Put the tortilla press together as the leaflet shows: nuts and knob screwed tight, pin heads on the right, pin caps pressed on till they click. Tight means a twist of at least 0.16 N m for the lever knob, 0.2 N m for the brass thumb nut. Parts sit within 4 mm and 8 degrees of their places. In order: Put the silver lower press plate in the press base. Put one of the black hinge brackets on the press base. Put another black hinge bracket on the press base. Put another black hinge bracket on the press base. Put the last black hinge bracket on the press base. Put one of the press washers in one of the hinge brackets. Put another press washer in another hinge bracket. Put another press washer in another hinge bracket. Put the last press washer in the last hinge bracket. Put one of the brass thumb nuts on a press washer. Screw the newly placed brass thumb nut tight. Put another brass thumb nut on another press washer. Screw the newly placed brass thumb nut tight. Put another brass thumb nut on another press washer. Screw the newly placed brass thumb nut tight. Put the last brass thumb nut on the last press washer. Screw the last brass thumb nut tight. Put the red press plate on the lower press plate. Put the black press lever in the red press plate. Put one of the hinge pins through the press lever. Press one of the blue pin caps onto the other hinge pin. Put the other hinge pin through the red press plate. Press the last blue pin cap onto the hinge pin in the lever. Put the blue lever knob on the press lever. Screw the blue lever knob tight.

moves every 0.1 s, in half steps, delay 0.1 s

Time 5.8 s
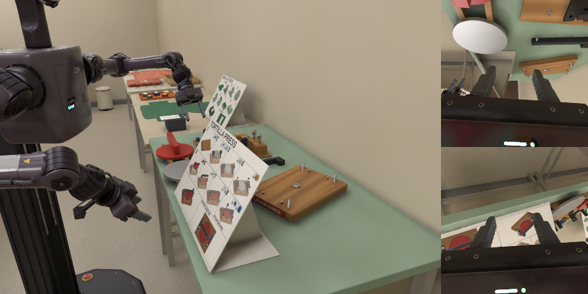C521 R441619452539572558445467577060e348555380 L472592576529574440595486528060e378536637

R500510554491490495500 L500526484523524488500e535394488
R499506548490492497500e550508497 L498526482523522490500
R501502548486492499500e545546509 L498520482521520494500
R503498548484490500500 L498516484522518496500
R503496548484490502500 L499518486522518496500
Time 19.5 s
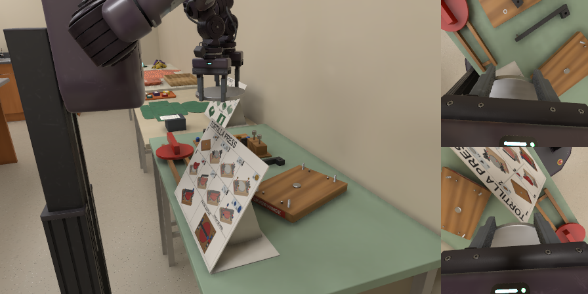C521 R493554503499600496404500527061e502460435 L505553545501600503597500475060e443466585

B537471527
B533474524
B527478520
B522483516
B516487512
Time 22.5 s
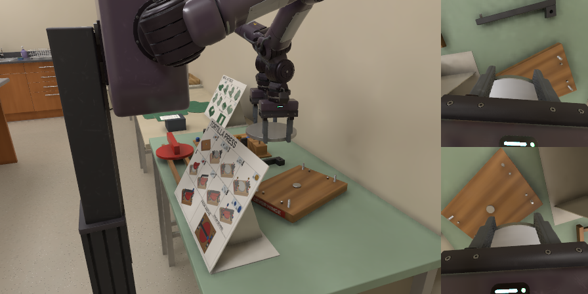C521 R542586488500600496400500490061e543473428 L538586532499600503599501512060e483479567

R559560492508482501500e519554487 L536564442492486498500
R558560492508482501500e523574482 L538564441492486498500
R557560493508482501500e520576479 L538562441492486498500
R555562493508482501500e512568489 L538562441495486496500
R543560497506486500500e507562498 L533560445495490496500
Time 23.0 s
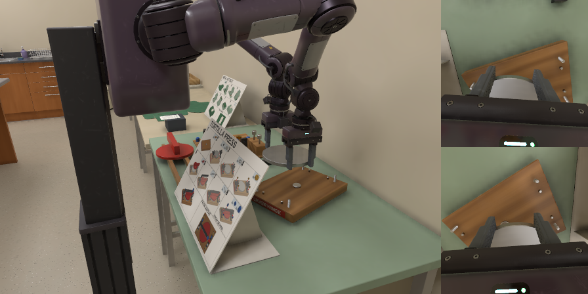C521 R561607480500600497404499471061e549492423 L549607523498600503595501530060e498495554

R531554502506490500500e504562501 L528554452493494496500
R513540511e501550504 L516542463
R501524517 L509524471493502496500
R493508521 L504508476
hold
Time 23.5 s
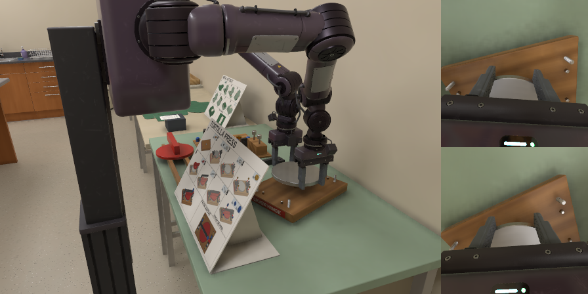C521 R567619477501600497406500467061e549502423 L553618519498600502594501535060e502504548

hold
L502494475
R493494521 L504496476
R496506524 L507508479
R498520527 L510520482
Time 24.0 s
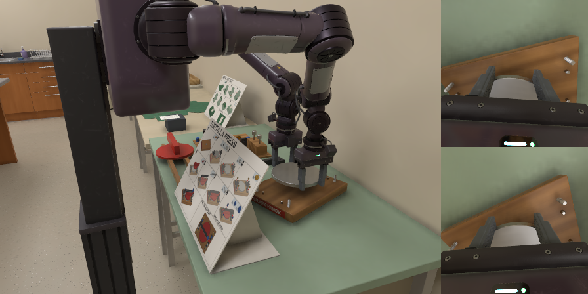C521 R568620478501600497406500467061e549503424 L553620520499600502594500535060e502505548

R498528527 L508530482
R496532526e491544514 L506534481
R494524523e492540510 L505526478
R491514520 L502514475
R491506520 L502506475
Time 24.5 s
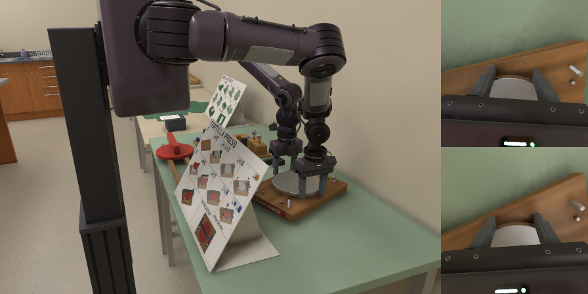C521 R569629479501600497406500467061e547511426 L554628521498600502594501535060e502511545

R491504520 L502508475
R491500520
hold
hold
R494498511 L501498485
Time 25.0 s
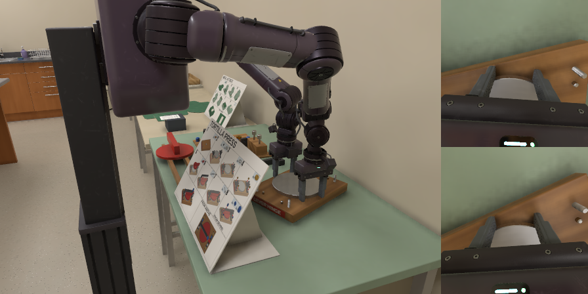C521 R569630479501600497406500467061e547512427 L554630521499600502594500535060e503512544

R497498501 L497498495
R501496492 L492496504
R503496484 L490496511
R501496485502500501500 L494496513
hold
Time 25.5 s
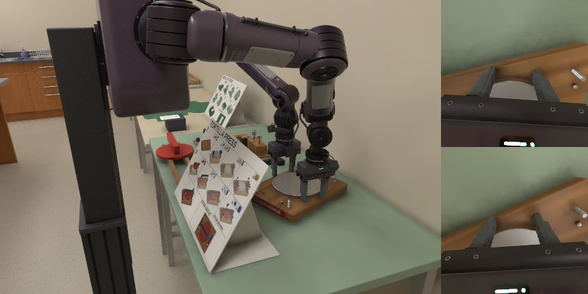C521 R569629477500600500406500467060e548511423 L553629522500600500594500534060e501511547

R498498499
hold
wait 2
R497498497 L496498499
R495496496 L494496498
hold
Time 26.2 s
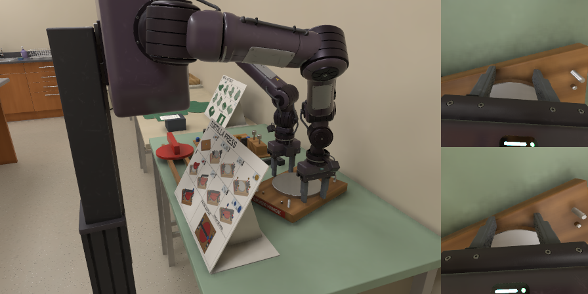C521 R569629476500600500406500467060e548511422 L553629522500600500594500533060e501511548

hold
hold
R498482499 L498484499
R499466497 L496468501500498500473
R505462485500502500500 L490464511500496500500
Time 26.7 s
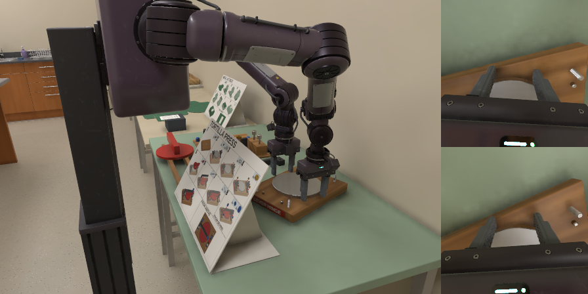C521 R569626476500600500406500467060e549509421 L552626522500600500594500534060e500509550

R511464468500508500500 L481470525500488500500e487478525
R526464441500518500500 L462478553500468500500e474482546
R540464416500528500500 L447482577500446500500
R546462404500534500500e502472429 L438484593500430500500
R548462400500534500500 L434484598500420500500
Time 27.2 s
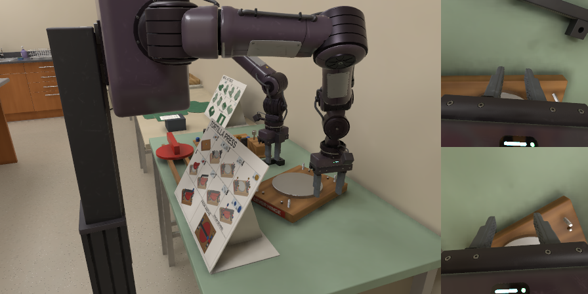C521 R578616459500600500401500486060e551501405 L541620538500600500575500567033e488504566

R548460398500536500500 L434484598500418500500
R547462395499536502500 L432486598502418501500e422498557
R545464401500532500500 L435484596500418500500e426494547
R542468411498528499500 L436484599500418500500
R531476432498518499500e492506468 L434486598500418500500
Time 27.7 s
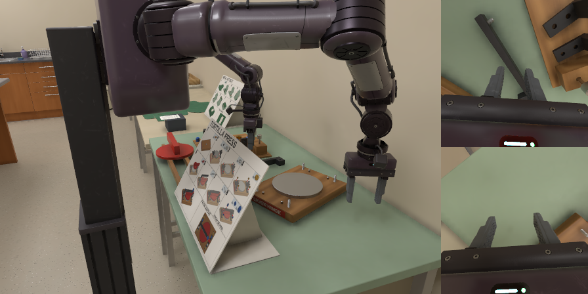C521 R592606432500600500402500517060e548496386 L523616566501600500504500600033e464503582

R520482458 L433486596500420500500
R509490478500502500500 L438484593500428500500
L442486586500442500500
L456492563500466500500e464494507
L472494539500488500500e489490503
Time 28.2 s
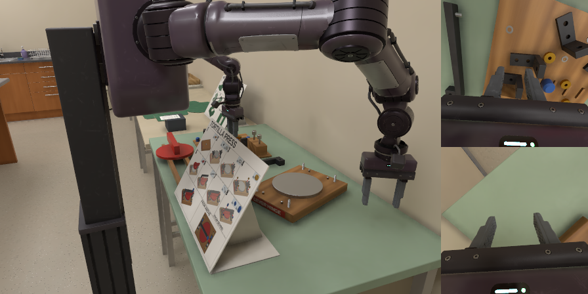C521 R595604427500600500402500521060e547497382 L508613588500600500449500586033e446503586

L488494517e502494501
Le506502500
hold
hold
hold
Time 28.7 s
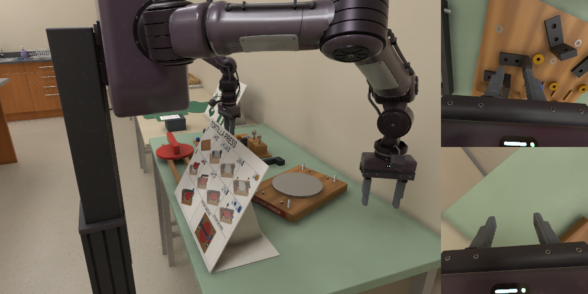C521 R595604427500600500402500521060e547497383 L506612591500600500448500585033e443502587

L498498499500498500500
L498498508500500500500
L498498520500504500500
L494498530500506500500
L493500534500506500500
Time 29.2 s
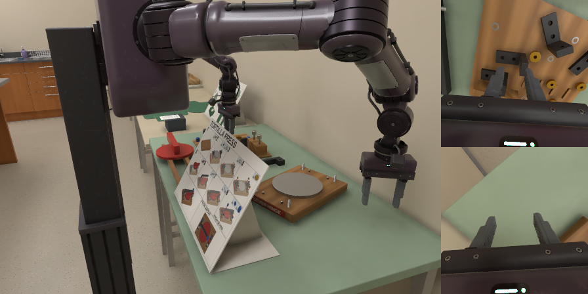C521 R595604427500600500402500521060e547497383 L505612595500600500449500586033e443502587

L496500526500506500500
hold
hold
L497496497
hold
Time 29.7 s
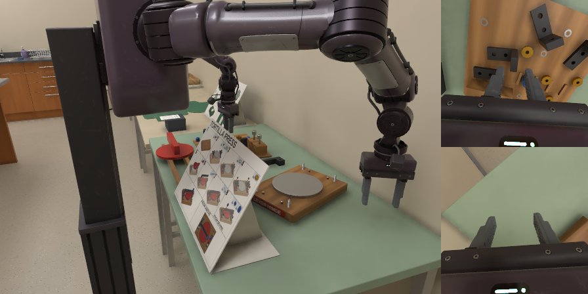C521 R595604427500600500402500521060e547497383 L505612599500600500452500588033e443502587

L499506497
L499520497
L499534497
L499544497
L498542499
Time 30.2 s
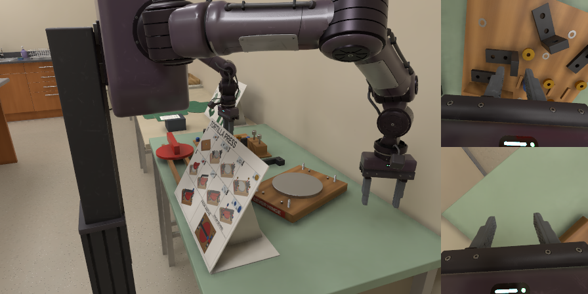C521 R595604427500600500402500521060e547497383 L505620599500600500452500587033e446505586

L498532499
L499520497
L497508497
hold
hold
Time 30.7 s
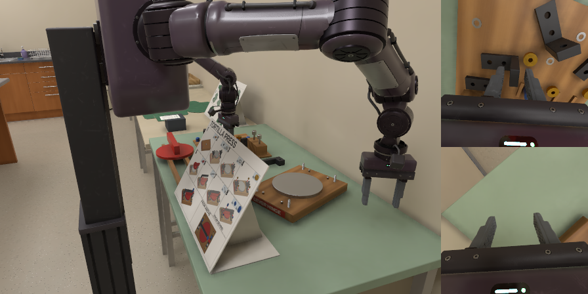C521 R595604427500600500402500521060e547497383 L505625599500600500452500587033e448507586

L499498497500500500468
hold
hold
hold
hold
hold
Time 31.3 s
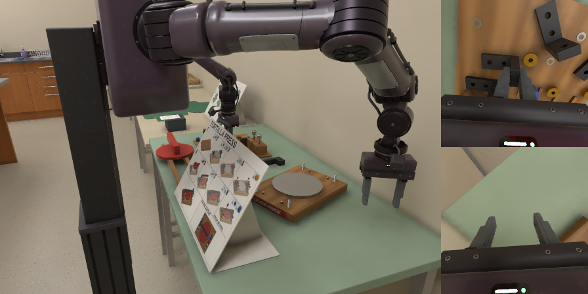C521 R595604427500600500402500521060e547497383 L505625599500600500452500587014e448507586

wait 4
L499496497
hold
hold
hold
L499480497
L499456497
L499428497500504500500e484468505
L499408496500510500500
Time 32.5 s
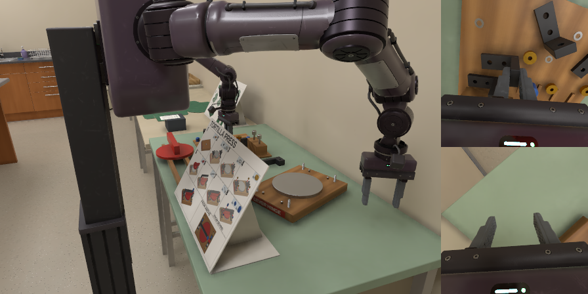C521 R595604427500600500402500521060e547497383 L505621599500600500452500588014e446506586

L503414478500520500500
L507434452502534501500
L515460421502556501500
R499500497 L521478397499576502500
L522492387499584502500e549490493
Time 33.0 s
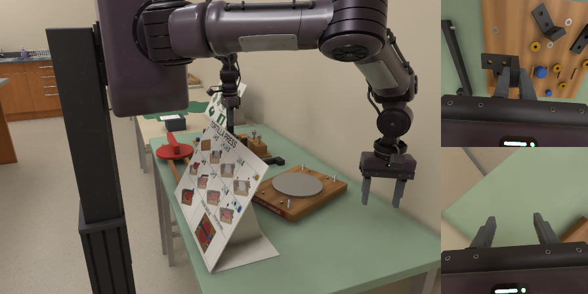C521 R595604427500600500402500521060e547497383 L508601586500600501486499599014e442498587

L523498385500584500500e556490491
L521498385500586500500e561490488
L518498386500586500500e571494481
L523496385498586499500e580490476
L523498385497584501500
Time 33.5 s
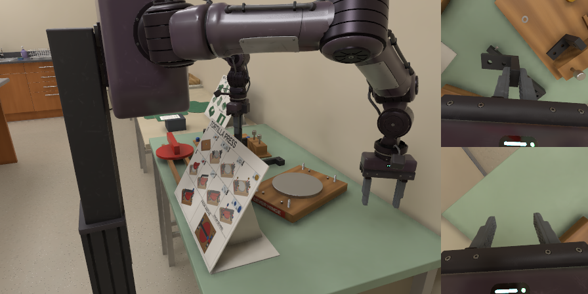C521 R595604427500600500402500521060e547497382 L514601558500600501557499582014e455496585

L523498385500584500500
L520500387500584500500
L520498387500586500500e591492441
L520498387500586500500e590492433
L522498389500584500500e583494426
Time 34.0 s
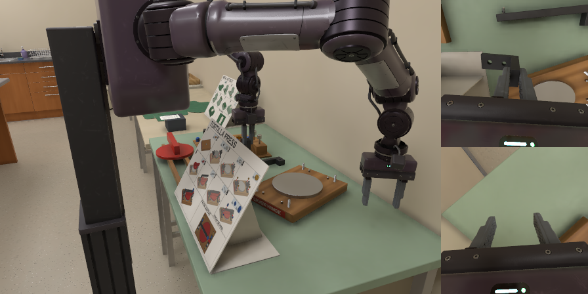C521 R595604426500600500402500521060e547497382 L522601524500600501600500506014e484494570

L522498389498584499500e577494418
L522498387498584499500
L522498389500580500500
L518504394500564500500
L515510408498544499500
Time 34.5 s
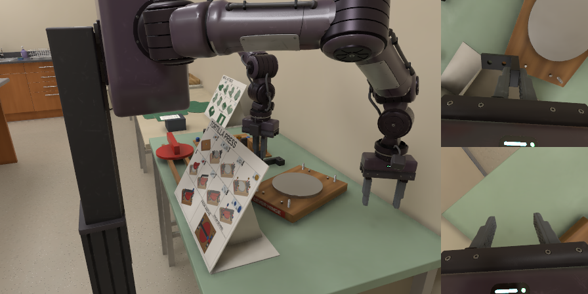C521 R595604426500600500402500521060e547497383 L529601496500600501579501439014e500493551

L509522442498524499500
L504530476500510500500
L499520496
hold
L497498501
